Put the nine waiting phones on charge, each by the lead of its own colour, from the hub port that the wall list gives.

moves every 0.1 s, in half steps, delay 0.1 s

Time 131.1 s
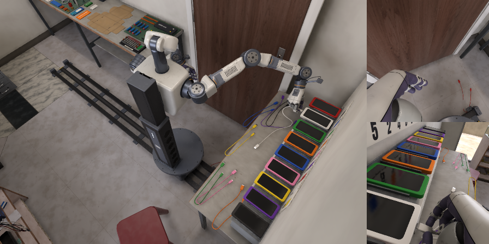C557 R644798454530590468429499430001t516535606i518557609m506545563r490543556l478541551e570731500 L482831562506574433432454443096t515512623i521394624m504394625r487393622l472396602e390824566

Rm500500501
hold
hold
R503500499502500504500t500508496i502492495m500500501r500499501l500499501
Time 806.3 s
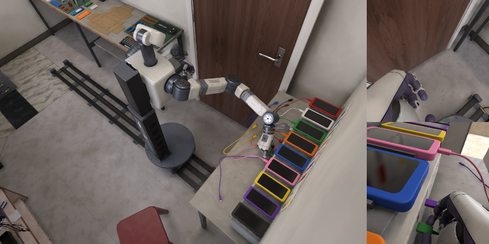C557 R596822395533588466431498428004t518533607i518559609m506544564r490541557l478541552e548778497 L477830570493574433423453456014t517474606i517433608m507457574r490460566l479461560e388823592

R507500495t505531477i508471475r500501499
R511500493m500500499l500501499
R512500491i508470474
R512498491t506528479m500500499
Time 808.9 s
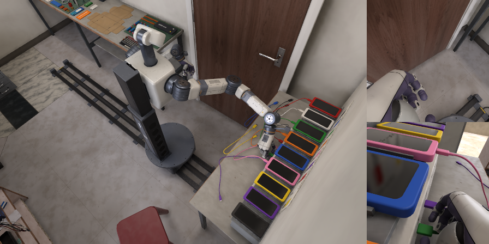C557 R595822395532588465428499431015t518526607i517568608m506543574r490540566l478540556e548778496 L477830570493574433423453456014t517474606i517433608m507457574r490460566l479461560e388823592

R478490522l500500502
R484492516t500500499r500500499
Rt500501500
Rl501499501
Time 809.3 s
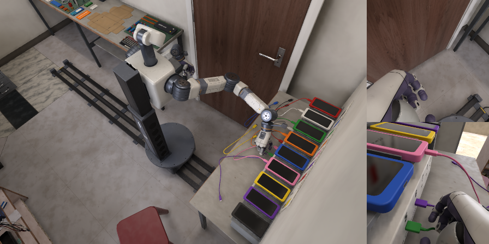C557 R592820399532588466428499431015t517525606i517568608m506543574r489540568l478540559e546778501 L477830570493574433423453456014t517474606i517433608m507457574r490460566l479461560e388823592

hold
hold
hold
R502490501513492494500e510464503
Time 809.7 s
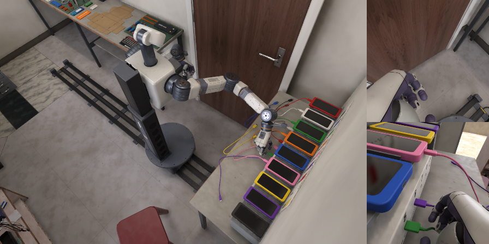C557 R592820399532588465428499431014t517526606i517568608m506543574r490540567l479539560e546778501 L477830570493574433423453456014t517474606i517433608m507457574r490460566l479461560e388823592

R508482507523484488500e519434504
R524480523528482484500
R541490537526484487500
R551506536519488490500
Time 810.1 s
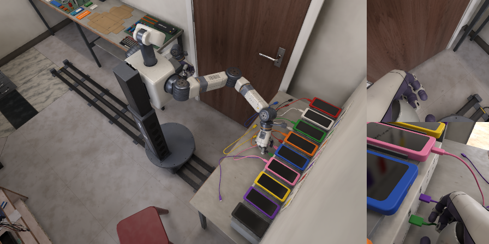C557 R595817403542589483436516425014t517526606i517568608m506543574r490540567l479539560e549768502 L477830570493574433423453456014t517474606i517433608m507457574r490460566l479461560e388823591

R550522526513490494500
R536528509
R522526499
R509516496
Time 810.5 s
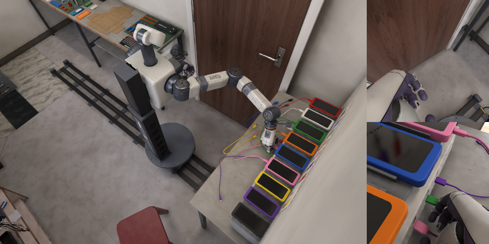C557 R604821407546589492441524423014t517526606i517567608m506543574r490540567l479539560e550765500 L477830570493574433423453456014t517474606i517433608m507457574r490460566l479461560e388823591

hold
Ri500501500
hold
hold
R502504497497500505500
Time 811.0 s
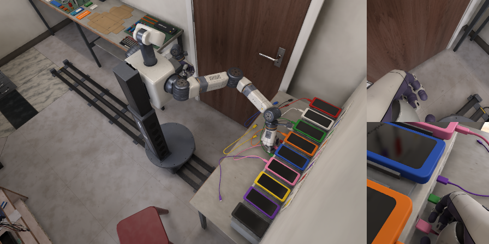C557 R605822407545589492440523423014t517526606i517567607m506543574r490540567l479539560e550766499 L477830570493574433423453456014t517474606i517433608m507457574r490460566l479461560e388823591

R502504497494498510500i500502501
R502502497495498509500
hold
R499500497
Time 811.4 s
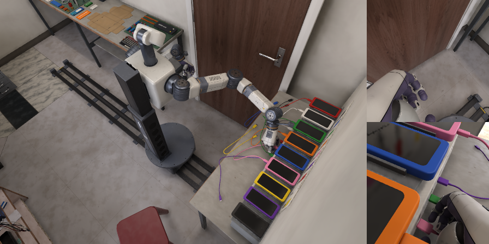C557 R605822407541591489440517422014t517526606i517568608m506543574r490540567l479539560e550768499 L478830570493574433423453456014t517474606i517433608m507457574r490460566l479461560e388823591

hold
Rt500505500i500495500
hold
Ri500495500
Ri501495500
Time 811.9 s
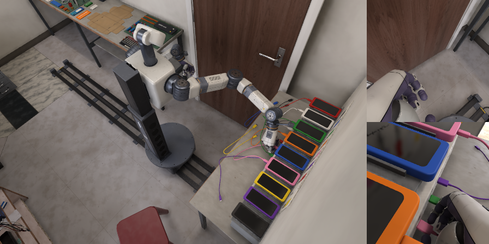C557 R605822407541591489440517422008t517530606i518564608m506543574r490540567l479539560e550768498 L477830570493574433423453456014t517474606i517433608m507457574r490460566l479461560e388823591

Ri501495500
Rt501502500i501494500
Rt500499499i500498498
Rt500502498i500496497m500500498r500500498l500500498
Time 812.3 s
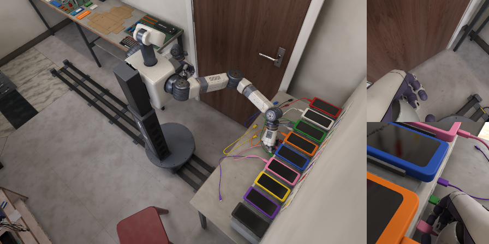C557 R605822407541591489440518422005t518531607i518560609m506543574r490540567l479539560e550768498 L477830570493574433423453456014t517474606i517433608m507457574r490460566l479461560e388823591

Rt500506497i501494496m500500497r500500497
Rt501507497i502493496m500500497l501500497
Rt501507497i502492496m500500497r500500497l501501497
Rt501506498i502491496m500500497r500500497
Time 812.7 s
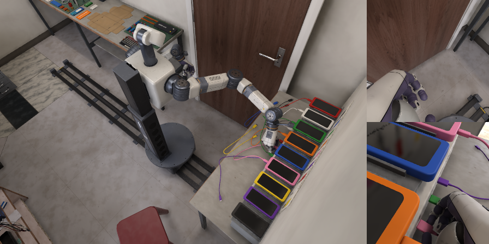C557 R605823407541591489440518422004t518533605i519560608m507543571r490540564l479539557e550768498 L477830570493574433423453456014t517474606i517433608m507457574r490460566l479461560e388823591

Rt500506498i501491496m500500497r500500497l501500498
Rm500500497r500500497l500500498
Rm500500497l500500498
Rm500500497r500501497l500500498
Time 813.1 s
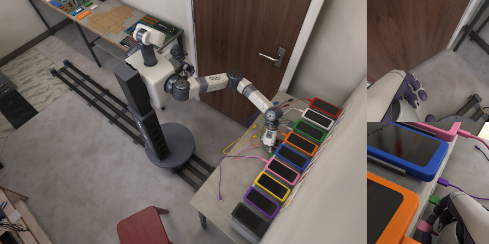C557 R605822407541591489440518422003t518533606i518559608m507543567r490540561l479540554e550768498 L477830570493574433423453456014t517474606i517433608m507457574r490460566l479461560e388823591

hold
Rt500509496i502488494m500501498r500501498l500501499
R503500499t502518490i504480487m500501499r500502499
R504500498t504527481i507473477
R506500497498502499500t504528480i507472476m500501499r500501499l500501499
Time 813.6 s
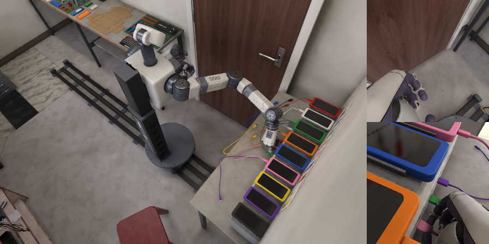C557 R605822407541591489440518422003t518534606i518559608m507544564r490541558l478541552e550768498 L477830570493574433423453456014t517474606i517433608m507457574r490460566l479461560e388823591

R509500496498504499500t504529480i507472476r500501498
R513498494i507471476
R514498492m500500499
Rt506527481
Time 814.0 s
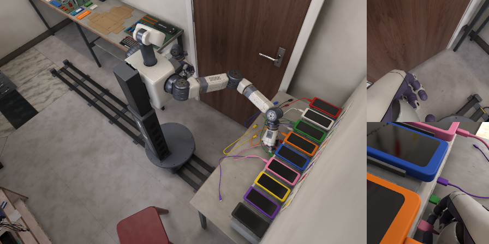C557 R606822407541591488438518424002t516536605i518560608m507545563r490543556l478542551e551769497 L477830570493574433423453456014t517474606i517433608m507457574r490460566l479461560e388823592

hold
hold
R504500498t503514492i504482490e501494503
R498500499500500500500t499500500i500499500e502488504
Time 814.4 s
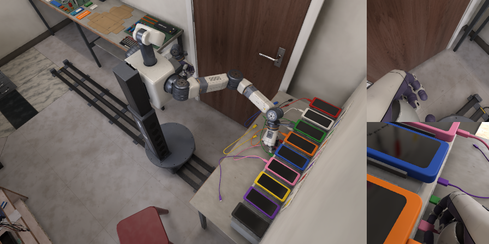C557 R606822406541591488438518424002t515536605i518561608m507545563r490543556l478542551e551769497 L477830570493574433423454456014t517474606i517433608m507457574r490460566l479461560e388823592

R497500501t500498500i500502500e501494503
Rt500496500i500504500
Rt500492501i499507499m500499503r500499502l500499501
Rt501491502i499507499m500499507r500497503l500500503
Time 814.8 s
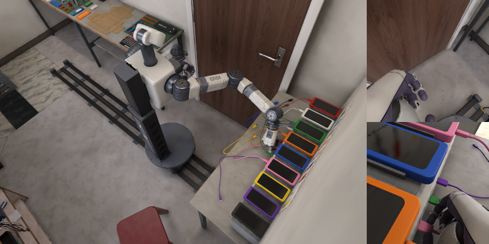C557 R605822406541590488438518424006t515533605i518563609m507545563r490543556l478542551e551767498 L478830570493574433423453456014t517474606i517433608m507457574r490460566l479461560e388823591

R494498503t501495500i499504499m500498507r500498506l500499503
R486496508m500500506r500499504l501497504
R479492513i500501500m500500505r500500503l501498505
R478488518t501501500r500500502
